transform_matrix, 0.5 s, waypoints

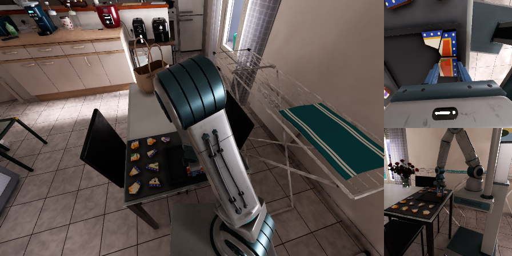R 344 130 806, 0 0 -100, -98 -21 0, 45. Base. Camera 3 147 1490, 68 -3 -74, -4 -100 0
matrix: 0.213 -0.977 0.002 0.344 -0.977 -0.213 -0.004 0.130 0.005 -0.001 -1.000 0.806; gripper: 0.045
base: 0.000 0.000 0.000

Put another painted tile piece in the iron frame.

matrix: 0.213 -0.977 0.002 0.343 -0.977 -0.213 -0.004 0.127 0.004 -0.002 -1.000 0.794; gripper: 0.041
